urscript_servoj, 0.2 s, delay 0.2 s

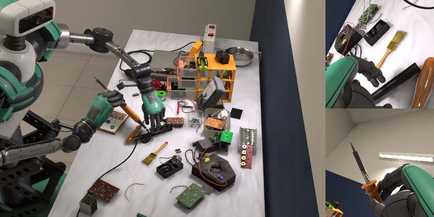R joints 77 90 -72 126 41 33 46, 489 -148 305, 48 81 -34, 17 30 94, 11, tips 23 40 122, 21 69 127, 4 63 127, -12 52 121, -27 57 109. L joints 77 44 -70 100 70 -56 0, 572 72 45, 2 0 -100, -62 78 -1, 38, tips 15 -20 125, 24 -73 125, 7 -73 125, -10 -41 66, -21 -39 60. Torso joints 153. Base. Camera 787 -1329 1181, -10 80 -59, 99 15 4
servoj([1.3482, 1.5621, -1.2484, 2.1910, 0.7118, 0.5776, 0.8045]) # right
rq_move(227) # right
set_thumb([0.023, 0.040, 0.122]) # right
set_index([0.021, 0.069, 0.127]) # right
set_middle([0.004, 0.063, 0.127]) # right
set_ring([-0.012, 0.052, 0.121]) # right
set_little([-0.027, 0.057, 0.109]) # right
servoj([1.3523, 0.7654, -1.2212, 1.7388, 1.2283, -0.9811, 0.0080]) # left
rq_move(154) # left
set_thumb([0.015, -0.020, 0.125]) # left
set_index([0.024, -0.073, 0.125]) # left
set_middle([0.007, -0.073, 0.125]) # left
set_ring([-0.010, -0.041, 0.066]) # left
set_little([-0.021, -0.039, 0.060]) # left
set_torso([0.153])
set_base([0.000, 0.000, 0.0000])

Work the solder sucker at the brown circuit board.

rq_move(254) # right
set_thumb([0.019, 0.058, 0.114]) # right
set_index([0.019, 0.051, 0.122]) # right
set_middle([0.005, 0.059, 0.126]) # right
set_ring([-0.013, 0.052, 0.120]) # right
servoj([1.3373, 0.7677, -1.2259, 1.7378, 1.2207, -0.9673, 0.0037]) # left
rq_move(155) # left
set_index([0.023, -0.073, 0.125]) # left
